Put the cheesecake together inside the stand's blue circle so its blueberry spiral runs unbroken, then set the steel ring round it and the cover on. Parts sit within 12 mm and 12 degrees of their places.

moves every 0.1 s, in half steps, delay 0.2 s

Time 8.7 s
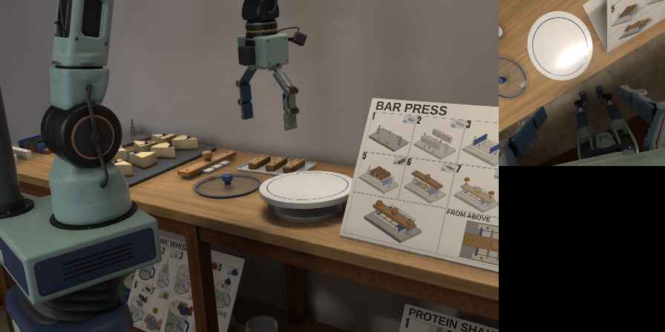C517 R503574566500600500558500418138e441469514

hold
B500501500
B500503502
B501507503
B502511505
B502514506
B502517508
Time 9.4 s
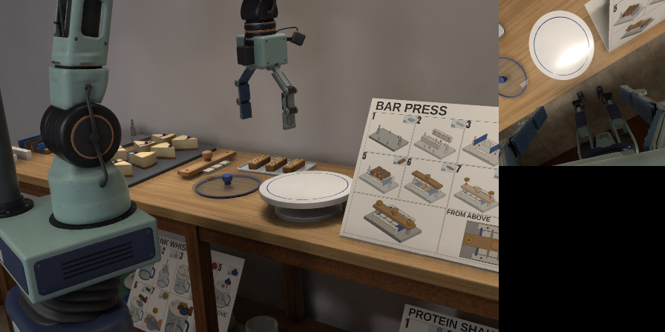C517 R502574568500600501558500419138e440469516

B503520509
B503523510
B504525512
B504527513
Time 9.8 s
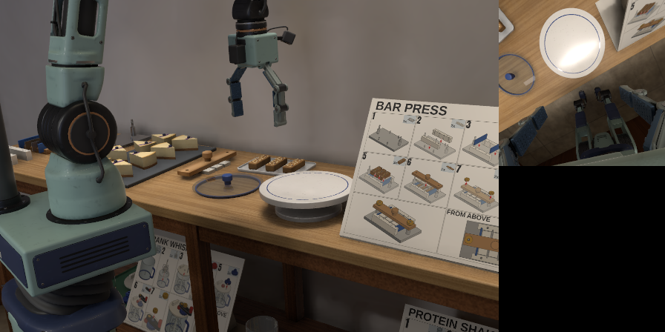C517 R496574578500600501560500420138e435469525

B504530514
B504533515
B505535516
B505536516
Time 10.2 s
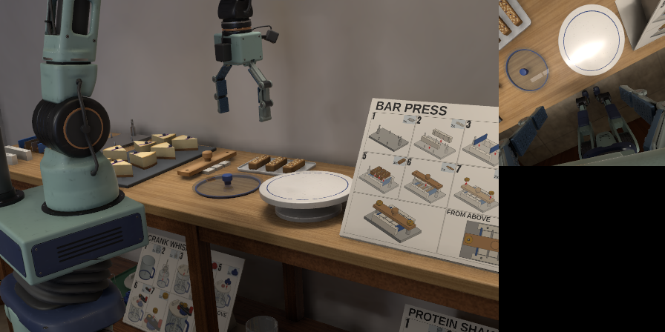C517 R488574590500600500563500422138e430469534

B505537517
B505538518
B505539518
B505540518
